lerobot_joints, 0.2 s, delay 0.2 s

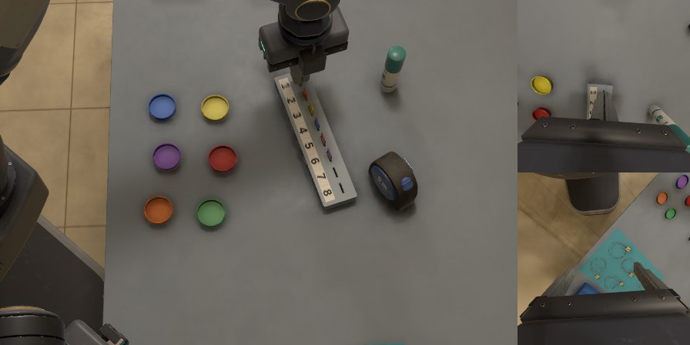R joints -38 39 7 66 -19 90 47, 442 60 1036, 0 0 -100, 0 100 0, 110. L joints 51 23 -4 91 -13 50 -78, 311 580 803, 0 0 -100, 52 85 0, 1. Torso joints 415. Camera 634 100 1871, -24 28 -93, 77 64 0
{"right_j1.pos": -38.3, "right_j2.pos": 38.7, "right_j3.pos": 7.0, "right_j4.pos": 65.8, "right_j5.pos": -18.5, "right_j6.pos": 90.2, "right_j7.pos": 46.6, "right_grip.pos": 100, "left_j1.pos": 50.6, "left_j2.pos": 22.7, "left_j3.pos": -3.5, "left_j4.pos": 91.1, "left_j5.pos": -13.3, "left_j6.pos": 50.4, "left_j7.pos": -78.0, "left_grip.pos": 1, "t1.pos": 415.4}

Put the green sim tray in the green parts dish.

{"right_j1.pos": -38.3, "right_j2.pos": 38.7, "right_j3.pos": 7.0, "right_j4.pos": 65.9, "right_j5.pos": -18.5, "right_j6.pos": 90.2, "right_j7.pos": 46.6, "right_grip.pos": 100, "left_j1.pos": 42.7, "left_j2.pos": 12.2, "left_j3.pos": -5.0, "left_j4.pos": 105.4, "left_j5.pos": -21.6, "left_j6.pos": 40.3, "left_j7.pos": -65.7, "left_grip.pos": 0, "t1.pos": 415.4}
